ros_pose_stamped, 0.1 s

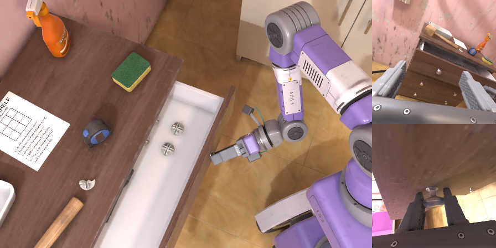R 286 -383 46, 93 -7 -35, -35 -36 -86, 34. L 444 244 283, 63 -76 -18, -71 -65 27, 94. Camera 463 -35 1230, -10 -37 -92, -93 37 -4
right_pose: {position: {x: 0.2857, y: -0.3835, z: 0.0464}, orientation: {x: -0.666, y: 0.482, z: -0.484, w: 0.298}}
right_gripper: {position: 0.0339}
left_pose: {position: {x: 0.4437, y: 0.2444, z: 0.2833}, orientation: {x: 0.732, y: -0.227, z: 0.536, w: 0.353}}
left_gripper: {position: 0.0940}

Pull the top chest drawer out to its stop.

right_pose: {position: {x: 0.2478, y: -0.3464, z: 0.0465}, orientation: {x: -0.667, y: 0.482, z: -0.482, w: 0.300}}
right_gripper: {position: 0.0000}
left_pose: {position: {x: 0.4431, y: 0.2448, z: 0.2836}, orientation: {x: 0.732, y: -0.227, z: 0.537, w: 0.353}}
